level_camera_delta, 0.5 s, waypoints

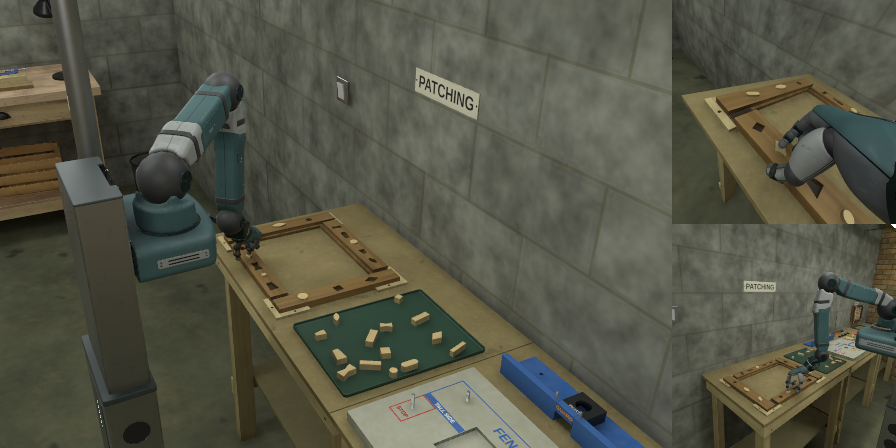R -275 1031 1812, -27 93 25, 66 -1 75, 17, tips 15 25 124, 16 69 126, 6 44 74. Base. Camera 1073, 0 46 89, 100 0 0

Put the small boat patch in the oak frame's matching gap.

R546476479497510499495t501502500i500497499m500500498 B500500500
